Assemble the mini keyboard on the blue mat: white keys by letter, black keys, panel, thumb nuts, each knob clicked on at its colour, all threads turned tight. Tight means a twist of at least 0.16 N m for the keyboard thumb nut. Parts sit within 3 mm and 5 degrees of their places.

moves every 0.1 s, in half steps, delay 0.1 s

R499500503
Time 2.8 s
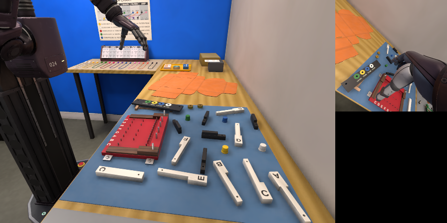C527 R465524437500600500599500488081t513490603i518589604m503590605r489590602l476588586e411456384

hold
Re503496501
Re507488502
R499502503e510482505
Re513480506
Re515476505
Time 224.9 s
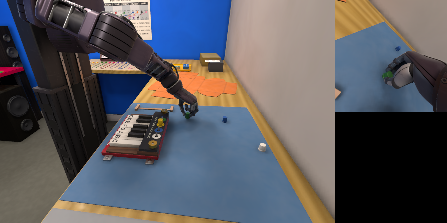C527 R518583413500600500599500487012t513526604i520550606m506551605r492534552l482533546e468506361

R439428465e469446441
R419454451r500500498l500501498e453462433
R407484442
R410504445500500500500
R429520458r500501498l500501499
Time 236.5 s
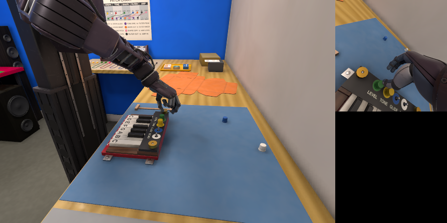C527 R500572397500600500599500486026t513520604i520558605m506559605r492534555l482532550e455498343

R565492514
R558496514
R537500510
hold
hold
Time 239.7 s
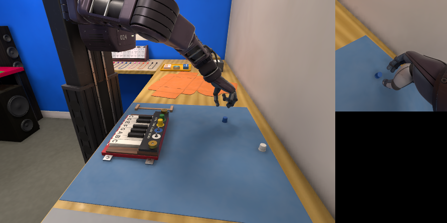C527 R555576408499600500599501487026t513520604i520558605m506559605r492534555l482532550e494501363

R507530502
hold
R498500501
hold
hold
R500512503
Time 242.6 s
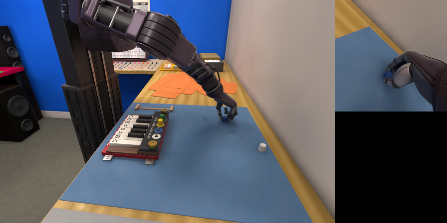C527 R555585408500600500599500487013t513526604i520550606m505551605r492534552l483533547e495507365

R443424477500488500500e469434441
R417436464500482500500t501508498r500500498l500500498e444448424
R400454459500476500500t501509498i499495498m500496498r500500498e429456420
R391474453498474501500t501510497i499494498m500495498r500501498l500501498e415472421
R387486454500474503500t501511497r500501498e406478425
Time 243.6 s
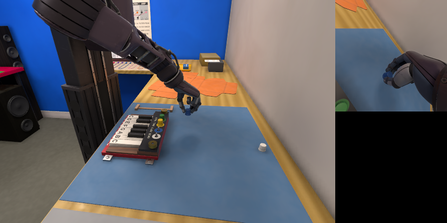C527 R511571388501600500597499523012t512526604i520550605m505551605r492535548l482535543e450496333

R398512458501478502500e358508485
R421518466500482500500t501509497i499495498m500496498r500501499e389500494
R446520477500486500500t501507498i499496498e431504504
R476514491i499496499m500497499e467504502
R493508498
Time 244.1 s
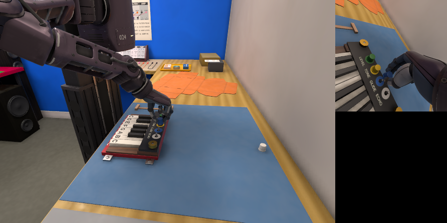C527 R491574379501600500593499538013t512525604i520549605m506551605r492536547l482535543e426497331

hold
hold
hold
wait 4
R503502500
R503506500502500499500
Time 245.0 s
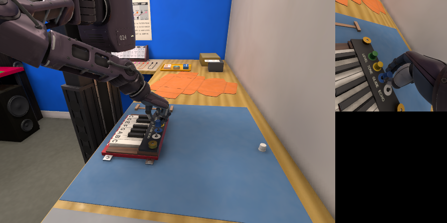C527 R491575379500600500593500538013t512525604i520550606m506551605r492536547l482535543e426498331

R502508503
R500508503
R501508502
R501508502
R501508502
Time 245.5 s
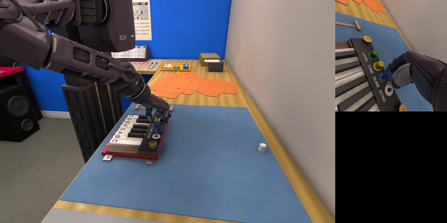C527 R491577379501600501593499538013t512525604i520550606m506551605r492536547l482535543e427499331

R501508502
hold
hold
hold
R501502502t500504499i500498499m500498499
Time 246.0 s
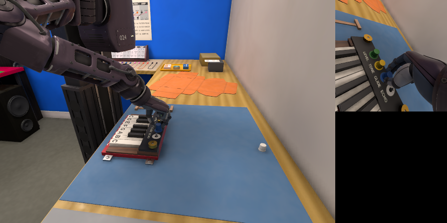C527 R491578379501600501593499538013t512525604i520550606m506551605r492536547l482535543e427499332

R501504502t499500500i500499500m500500501
Rt500498500i500502500m500502500
R501498502t500496500i500505500m500504500
R501490502t500494500i500510500m500507499r500500501l500500501
R501484502498500501500i500508500r500497503l501498502
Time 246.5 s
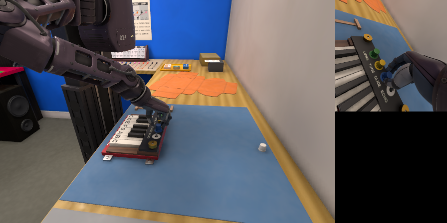C527 R491578379501600501593499538022t512521604i520555606m506556605r492536547l482535543e427499331

R508482504t501499500i500504500m500503500r500499504l500499504
R518484507r500499503l500499503
R523490511r499501504
R520496510l500500501
R513498508l500500501
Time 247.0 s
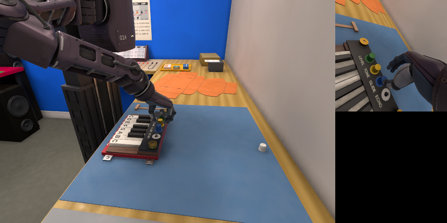C527 R495575380500600500593500538027t513520604i520559606m506559605r491535553l482533547e431498331

Rr500500502l500500501
Rl501500501
Rl501500501
R501500502r500499501l500500501
R501504502l500500501
R500508503l500500501
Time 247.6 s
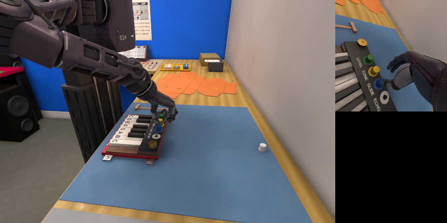C527 R495575381500600500593500538027t513520604i520559606m506559605r491534555l482533549e431499331

R500514503
R498518501
R498524501l501500501
R500526500t500501501
R500526497
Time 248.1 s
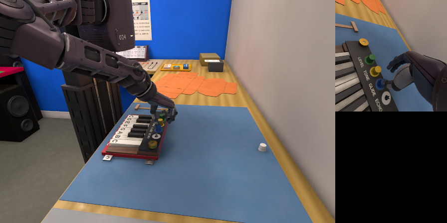C527 R495576381500600500592500538027t511519603i520559606m506559605r491534555l482533550e432499331

R502526496500500500500t503501502
R502522496
R502512496
R502504496t504501501
R500496497
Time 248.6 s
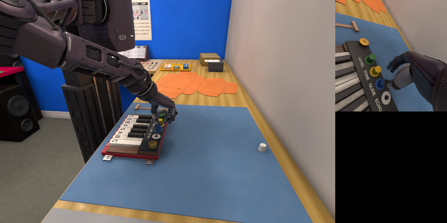C527 R495576381499600499592501538027t512520605i520559606m506559605r491534556l482533550e432499331

R500494500
hold
R500496503t499500500
hold
hold
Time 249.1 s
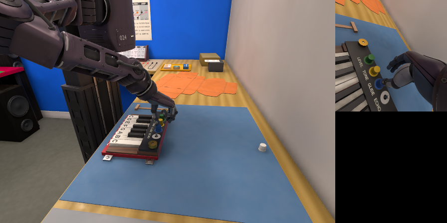C527 R495575381500600500592500538026t514521605i520559606m506559605r491534556l482533550e431499331

R501496502
R504492502
R520484497500504500500
R544480493500508500500
R575484484500516500500
R601488478500520500500e576494506
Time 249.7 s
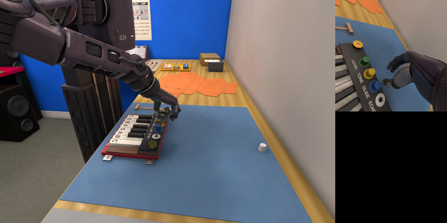C527 R501572379500600500594500535026t513521605i520559606m506559605r491534556l482533550e437497331

R617492477500522500500e590492511
R621494476499522498500e592496517
R619498477499524498500e591496523
R618500475499524498500e587500528
R620498474499524498500
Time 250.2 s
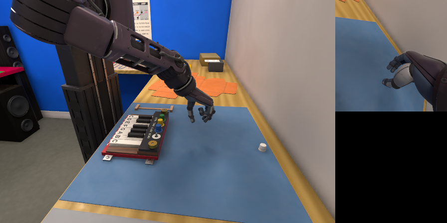C527 R529571373500600500599500516026t513521605i520559606m506559605r491534556l482533550e459496336

R620502474500524500500
R618506475500524500500
R618512475499522498500
R614522476497522500500e587522568
R605532478497520500500e584532577
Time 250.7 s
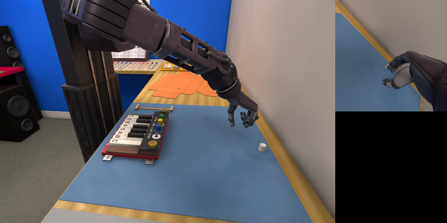C527 R562573366499600501600501494026t513521605i520559606m506559605r491534556l482533550e481499349

R575540484499516498500
R543540491498510497500
R515528494
R503512498
hold
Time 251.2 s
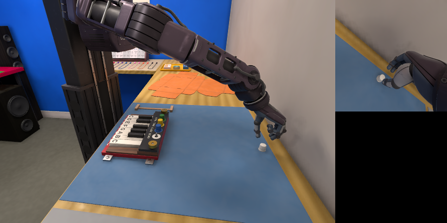C527 R573580363500600500599500486026t513521605i520559606m506559605r491534556l482533550e490506359

R498502504500500500500
hold
hold
R498510501
R498522501
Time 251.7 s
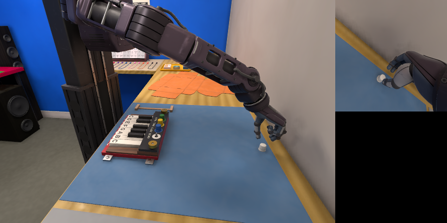C527 R573581364500600500599500486026t513521605i520559606m506559605r491534556l482533550e490507360

R500532503498500501500
R501534504
R500528503
R500518503
R498508501
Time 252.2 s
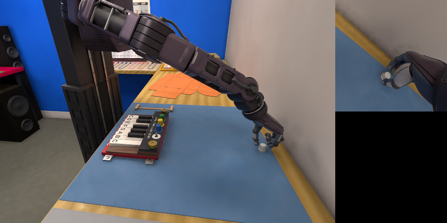C527 R573588364500600500599500486026t513521605i520559606m506559605r491534556l482533550e491512363

hold
R498500501
hold
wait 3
R497496502
hold
